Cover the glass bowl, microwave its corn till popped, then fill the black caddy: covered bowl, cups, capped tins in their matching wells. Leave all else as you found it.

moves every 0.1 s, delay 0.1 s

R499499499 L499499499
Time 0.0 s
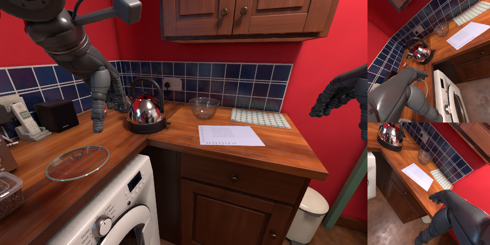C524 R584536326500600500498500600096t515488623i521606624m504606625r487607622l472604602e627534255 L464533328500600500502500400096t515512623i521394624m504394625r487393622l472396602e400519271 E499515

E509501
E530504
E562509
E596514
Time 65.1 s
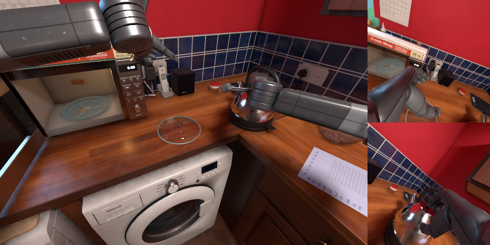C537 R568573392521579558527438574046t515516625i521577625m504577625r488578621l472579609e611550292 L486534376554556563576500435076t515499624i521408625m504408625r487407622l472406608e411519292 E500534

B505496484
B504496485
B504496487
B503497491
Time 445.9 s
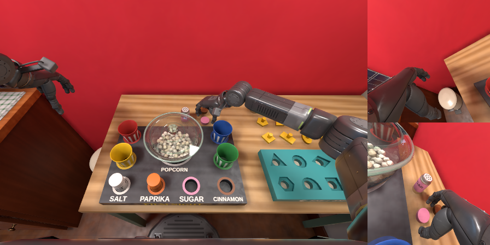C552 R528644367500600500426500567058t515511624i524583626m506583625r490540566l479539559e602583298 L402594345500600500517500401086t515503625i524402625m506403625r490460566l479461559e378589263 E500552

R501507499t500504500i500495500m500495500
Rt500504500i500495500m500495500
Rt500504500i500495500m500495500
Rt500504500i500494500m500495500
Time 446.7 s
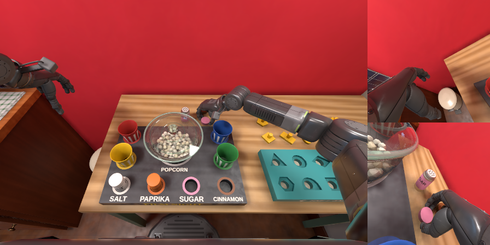C552 R528647367500600500426500567038t515518624i524571626m506571626r490540566l479539559e602584298 L402594345500600500517500401086t515503625i524402625m506403625r490460566l479461559e378589263 E500552

R501498499t501506499i499497499m500498499
R501488499t501514498i499494498m500496498r500500497l500500498
R501475499t501517497i499493498m500496498l501500497
R501461499t501513498i499494499
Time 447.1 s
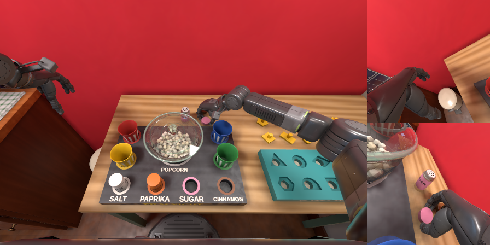C552 R528644367500600500426500567036t515519624i524570625m506570625r491540564l479539558e603582298 L402594345500600500517499401086t515503625i524402625m506403625r490460566l479461559e378589263 E500552

R500452499t501513498i499493499m500494499r500500497l501501497
R498447500500501500500e504475506
R492447500500502500500i499492498m500494498r499500497l500500498e499474509
R478458501500505500500t501514498r499500497l500500498
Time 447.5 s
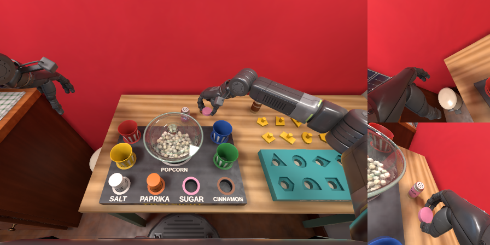C552 R527624367500600500427500568036t515519624i524571626m506570626r491540561l479540555e604573300 L402594345500600500517499401086t515503625i524402625m506403625r490460566l479461559e378589263 E500552

R463471502500509500500l500500498
R454484502500511500500t501516497m500494498r500501497l500501498
R455495502500510500500l500501498
R467504501500507500500i499492498
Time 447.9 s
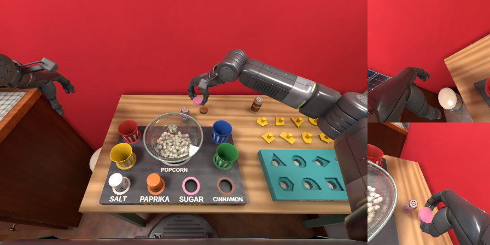C552 R512614368500600500436500577036t515519625i524570625m506570625r490541558l479540553e592571308 L402594345500600500517499401086t515503625i524402625m506403625r490460566l479461559e378589263 E500552

R482508500500504500500t501517496m500493498r500501499l500501499
R494506499500502500500
Rr500501499l500501499
Ri499491498r500501499
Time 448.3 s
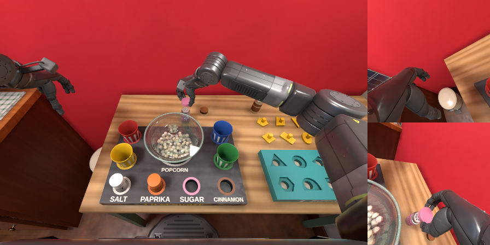C552 R505617369500600500440501580036t515520624i524570625m506570625r490542557l478541551e588572310 L403594345500600500517500401086t515503625i524402625m506403625r490460566l479461559e378589263 E500552

Rt501517496
R501500499m500492497r499501500
R500508500
R499516500
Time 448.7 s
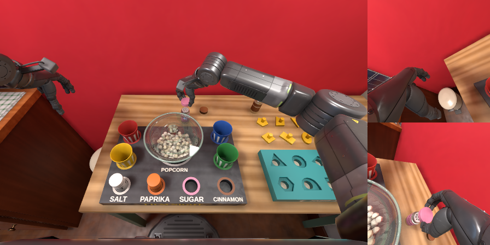C552 R504618369500600500440500580036t515520624i524570625m506570625r490543556l478542551e587573309 L402594345501600500517500401086t515503625i524402625m506403625r490460566l479461559e378589263 E500552

R499518499
R500514499e499505499
R501512499e500503499
R501511499
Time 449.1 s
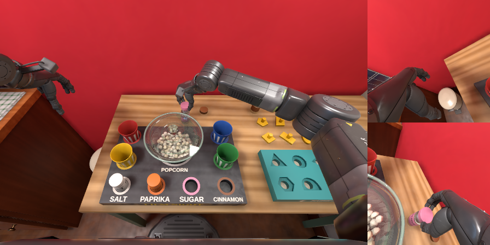C552 R504624369500600500440501580036t515520624i524570625m506570625r489543556l478542551e587575309 L402594345500600500517500401086t515503625i524402625m506403625r490460566l479461559e378589263 E500552

R501511499
R501510498
R501506498
hold
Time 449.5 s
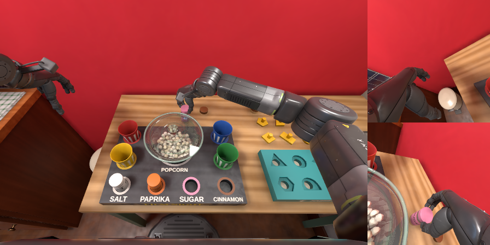C552 R504629369500600500440501580036t515520624i524570625m506570625r489543556l478542551e586578308 L402594345500600500517500401086t515503625i524402625m506403625r490460566l479461559e378589263 E500552

hold
Rt501513498i499493499m500494499
Rt500505500i500498500m500498500
Rt500499500i500501500m500501500
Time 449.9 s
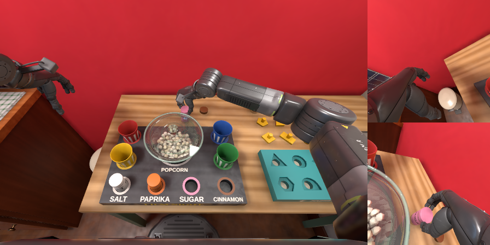C552 R504629369500600500440500580036t515519624i524571625m507571625r489543556l478542551e586578308 L402594345500600500517500401086t515503625i524402625m506403625r490460566l479461559e378589263 E500552

Rt500499500i500501500
Rt500498500i500502500m500502500
Rt500498500i500502500m500502500
Rt500495500i500507500m500507500r500499501l500499501
Rt500495500i500507500m500508500r500498504
Rt500497500r500499503l501498505
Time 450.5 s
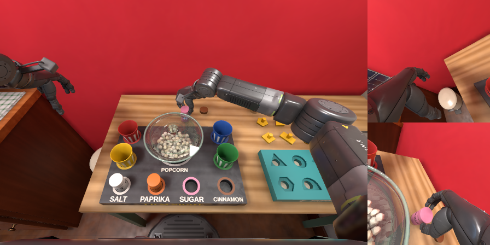C552 R504629369500600500440500580046t515515624i524576626m507576625r490542557l478541551e586578308 L402594345500600500517500401086t515503625i524402625m506403625r490460566l479461559e378589263 E500552

Rr500499507l501499504
Ri499501500l501498504
Rr500500504l501499505
R501498499r500500502
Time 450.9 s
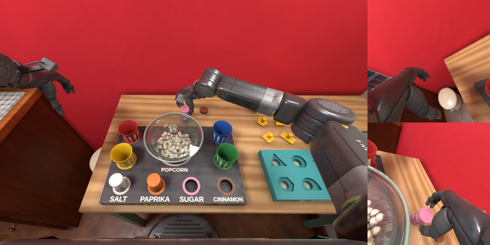C552 R504629369500600500440500580053t515513624i524580626m507580625r490541564l478539556e586578308 L402594345500600500517500401086t515503625i524402625m506403625r490460566l479461559e378589263 E500552

R501493499r500500502
R501488499
R501486500
R502489498
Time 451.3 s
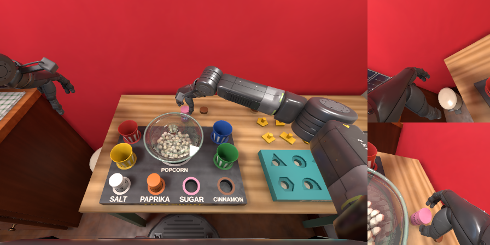C552 R504626369500600500440500580053t515513624i523580626m507580625r490541566l479539559e587576309 L402594345500600500517500401086t515503625i524402625m506403625r490460566l479461559e378589263 E500552

R507493491
R513497484
R515499482
R513500484
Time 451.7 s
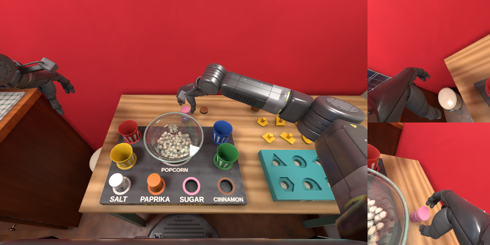C552 R507624365500600500440500580053t515513624i523580626m507580625r490541566l479539559e592576306 L403594345501600500517499401086t515503625i524402625m506403625r490460566l479461559e378589263 E500552

R508505490
R503511496
R501514499
R501515499
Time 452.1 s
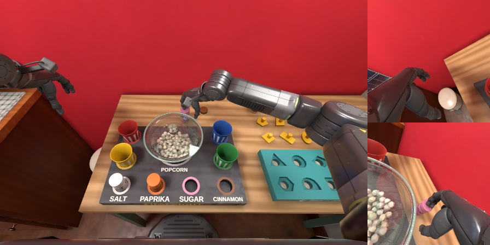C552 R509626362499600501440499580051t515513624i523578625m506579625r490541566l479539559e594578305 L402594345500600500517500401086t515503625i524402625m506403625r490460566l479461559e378589263 E500552

R502515498
Ri501503501m500503501
Ri501504501
Ri501504501m500504502
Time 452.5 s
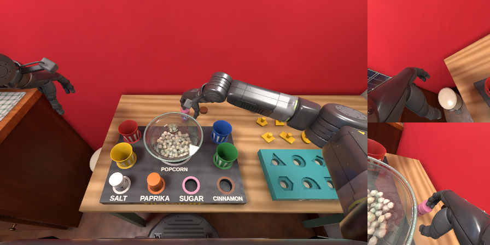C551 R509627363498600503440497580051t515513624i523578625m506578624r490541566l479539559e594579305 L402594346500600500517500401086t515503625i524402625m506403625r490460566l479461559e378589264 E500552

R502512498i501505501
R502506498e497496503
R502499498i502506501m500505502
R501493499
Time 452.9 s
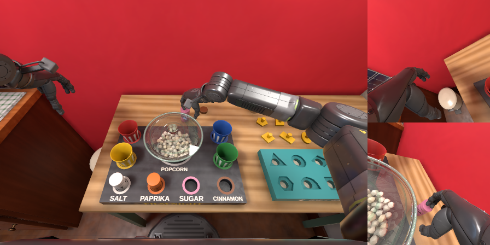C552 R509626362499600501440499580054t515513624i524583626m506581626r490541566l479539559e594577305 L402594345500600500517500401086t515503625i524402625m506403625r490460566l479461559e378589263 E500552

R500490501i501502500
R495491507i499498500m500500499
R491496512i499497499m500498499
R489499514m500497499
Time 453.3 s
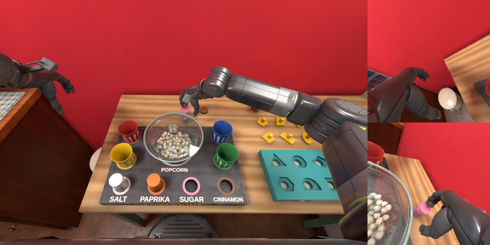C552 R507624365500600500440500580054t515513624i524582626m506582626r490541566l479539559e591575307 L402594345500600500517500401086t515503625i524402625m506403625r490460566l479461559e378589263 E500552

R491501513
R495506507
R499511502
R501512499
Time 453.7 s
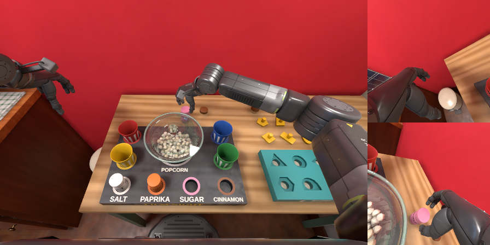C552 R505626368500600499440501580053t515513624i524581625m506580625r490541566l479539559e587577308 L403594345500600500517499401086t515503625i524402625m506403625r490460566l479461559e378589262 E500552

R502510498
R501506499
hold
hold
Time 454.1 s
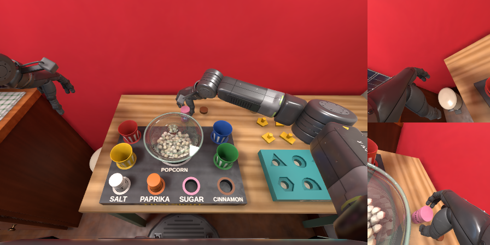C552 R504630369500600500440500580053t515513624i524581625m506580625r490541566l479539559e587578308 L402594345500600500517500401086t515503625i524402625m506403625r490460566l479461559e378589263 E500552

hold
Rt500503500i500497500m500497500
Rt500505500i500495500m500495500
Rm500495500
Rt500504500i500495500m500495500
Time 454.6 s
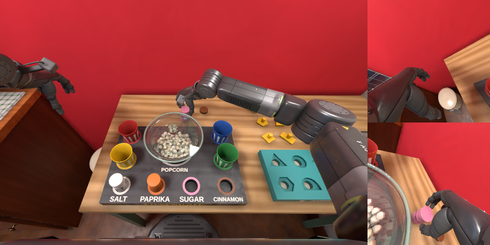C552 R504630368500600500440500580045t515517624i524577625m506576625r490541566l479539559e587578308 L402594345500600500517500401086t515503625i524402625m506403625r490460566l479461559e378589263 E500552

Rt500504500i500496500m500495500
Rt500504500i500496500m500495500
Rt500504500i500496500m500495500
Rt501500500i500501500m500499500
Rt501510498i499497499m500496498r500500499l500501499
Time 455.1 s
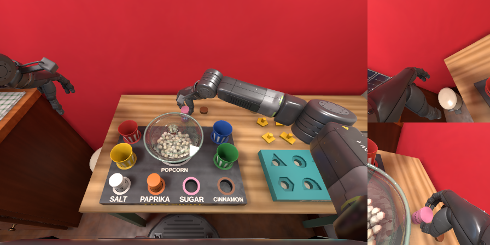C552 R504630368500600500440500580038t515519625i524572625m506571626r490541566l479539559e587578308 L402594345500600500517499401086t515503625i524402625m506403625r490460566l479461559e378589263 E500552

Rt501520496i499493499m500492497r500500497l500500498
Rt502526493i499488498m500488496l501500497
Rm500488496r500500497l501501497
Rt501525493i499486497m500486495r500500497l501501497
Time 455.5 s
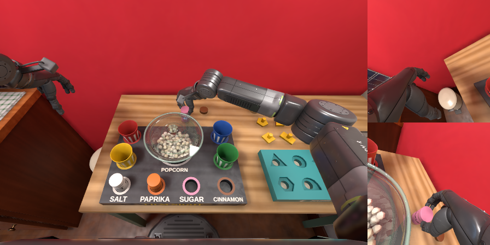C552 R504630368500600500440500580035t515522624i524572625m506571625r490541563l479539557e587578308 L402594345500600500517500401086t515503625i524402625m506403625r490460566l479461559e378589263 E500552

Ri498486497
Rr500500497l500500498
Rt502525493l500500498
R501497499
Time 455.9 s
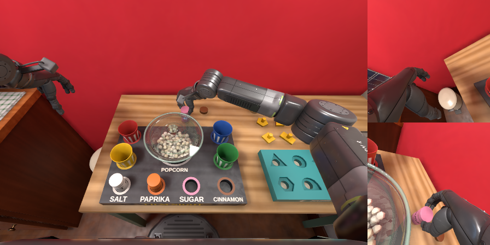C552 R504630368500600500440500580035t515522624i524572625m507571625r490541560l479540554e587578308 L402594345500600500517500401086t515503625i524402625m506403625r490460566l479461559e378589263 E500552

R501487499r500501497l500501498
R501474499
R501459499e503478505
R501450499
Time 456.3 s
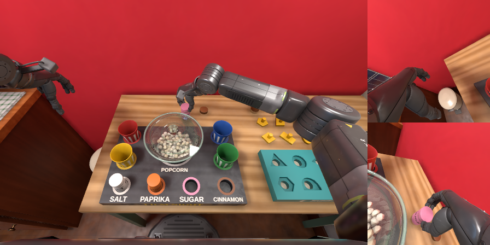C552 R504618368500600500440500580035t515522624i524572625m507571625r490542557l478541552e588574309 L402594345500600500517499401086t515503625i524402625m506403625r490460566l479461559e378589262 E500552

R501444499t503525493m499486496r500501499l500501499
R501444498
R501442495500498500500
R502446490500495500500e502473502
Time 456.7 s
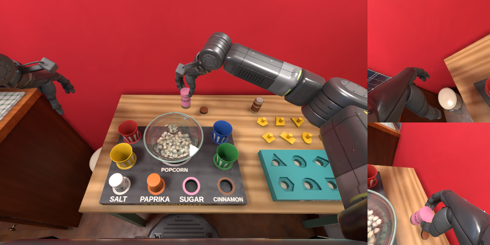C552 R504598368500600500439500580035t515522624i524572625m506571625r490542556l478542551e588563311 L402594345500600500517499401086t515503625i524402625m506403625r490460566l479461559e378589263 E500552

R503456481500490500500e507478499
R503468472500485500500e511488496
R503483467500481500500e514498494
R503493467500481500500e513502494
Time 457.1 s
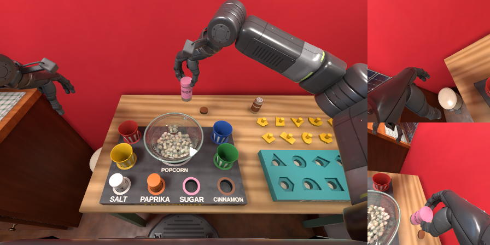C552 R505584358500600501425500566035t515522624i524572625m506571625r490542556l478542551e592557310 L402594345500600500517500401086t515503625i524402625m506403625r490460566l479461559e378589262 E500552

R503499467499481500500e512505494
R502498467499481500500e510504495
R503499466499481500500e511506494
R503499466500481501500e511504494
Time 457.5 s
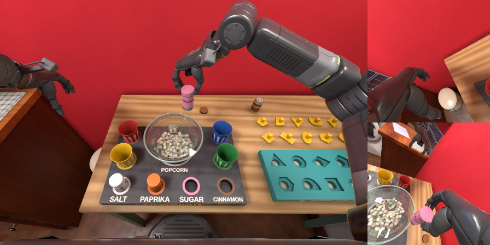C552 R506584344501600500410500543035t515522624i524572625m506571626r490542556l478542551e597559307 L402594345501600499517499401086t515503625i524402625m506403625r490460566l479461559e378589263 E500552

R503499466500481501500e508504495
R503500466499482500500
R503498466499481500500
R503499467500481500500
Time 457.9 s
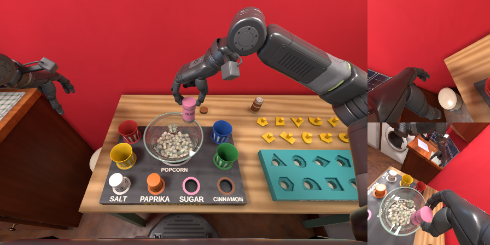C552 R507584331500600500402500517035t515522624i524572625m506571626r490542556l478542551e600561305 L402594345500600500517500401086t515503625i524402625m506403625r490460566l479461559e378589263 E500552

R503499466500481500500
R503499466500482500500t501525493r500501499
R503499466499481500500
R503499467499481500500
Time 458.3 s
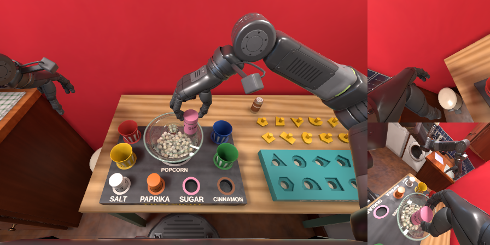C552 R507584315500600500401500486035t515522624i524572625m506571626r490543556l478542551e601563305 L402594345500600500517499401086t515503625i524402625m506403625r490460566l479461559e378589263 E500552

R503499467500482500500
R503499466500482500500
R503499466500481500500e496500502
R503501466499481500500e497501502
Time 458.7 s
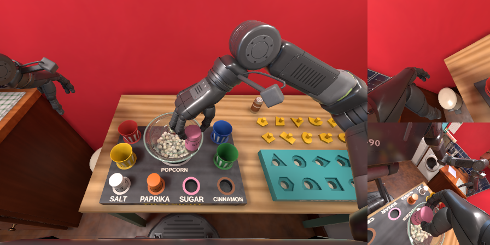C552 R508584303500600500407500463035t515522624i524572625m506571626r490543556l478542551e600564305 L402594345500600500517499401086t515503625i524402625m506403625r490460566l479461559e378589263 E500552

R503511467499482500500
R503524469500483500500
R503539477500487500500
R502548487500493500500
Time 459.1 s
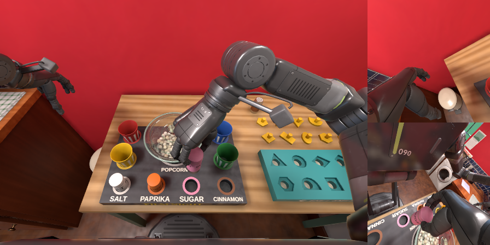C552 R509593292500600500418500443035t515522624i524572625m506571626r490543556l478542551e600570304 L402594345500600500517500401086t515503625i524402625m506403625r490460566l479461559e378589263 E500552

R501551494499497500500
R501548498
R501537499
R501525499
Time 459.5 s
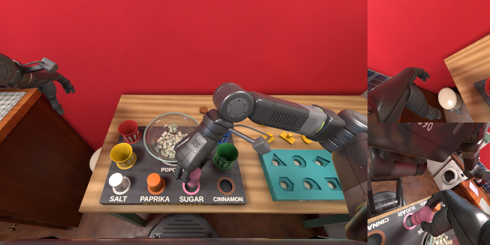C552 R509614290500600499420500440035t515522624i524572625m506571626r490543556l478542551e601582300 L402594345500600500517500401086t515503625i524402625m506403625r490460566l479461559e378589263 E500552

R501512499
hold
hold
hold
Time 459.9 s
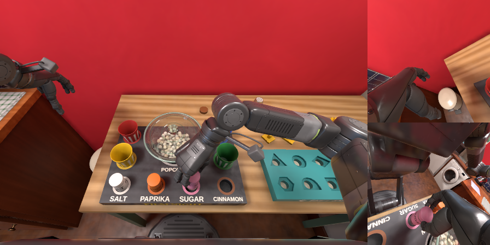C552 R509616290500600499420500441035t515522624i524572625m506571626r490543556l478542551e601583299 L402594345501600500517500401086t515503625i524402625m506403625r490460566l479461559e378589263 E500552

R500506500
R499514500
R499517499
R500516499
R501515499
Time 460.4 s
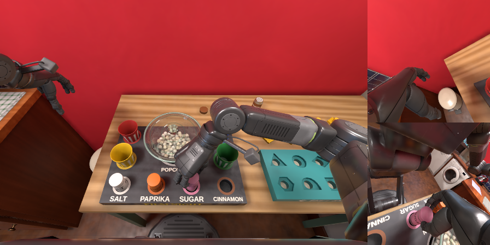C552 R508622290500600499420500441035t515522624i524572625m506571626r490543556l478542551e601587297 L402594345500600500517500401086t515503625i524402625m506403625r490460566l479461559e378589263 E500552

R502514499e502503497
R502508499
hold
R501499499501500500500
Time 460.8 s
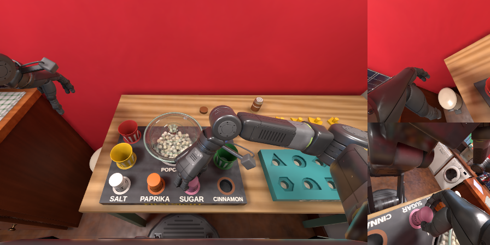C552 R508627290500600499420500441035t515522624i524572625m506571626r490543556l478542551e601588296 L402594345500600500517500401086t515503625i524402625m506403625r490460566l479461559e378589263 E500552

hold
hold
R501500500t501519496i499490498m500490497
Rt500506499i500497499m500496499
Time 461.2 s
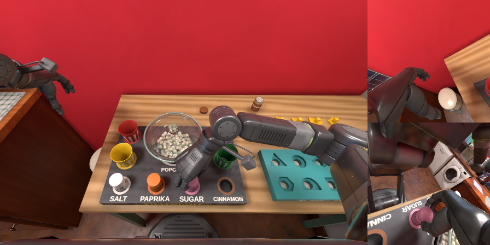C552 R508627290500600500420500441035t515522624i524572625m506571626r490543556l478542551e601587297 L402594345501600500517500401086t515503625i524402625m506403625r490460566l479461559e378589263 E500552

Rt500499500i500501500m500501500
Rt500499500i500502500
Rt500499500i500502500m500502500
Rt500499500i500502500m500502500
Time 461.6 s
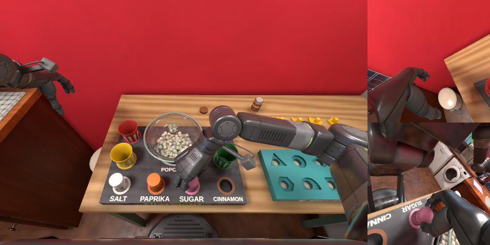C552 R508627290500600500420500441039t515519624i524573625m506572626r490543556l478542551e601587297 L402594345500600500517500401086t515503625i524402625m506403625r490460566l479461559e378589263 E500552

Rt500495500i500505500m500507500r500499501l500499501
R501499499t500490500i500511500m500511500r500499502
Rt500488500i500513500m500513500r500498506l501498505
Ri500509500r500499504l501499504
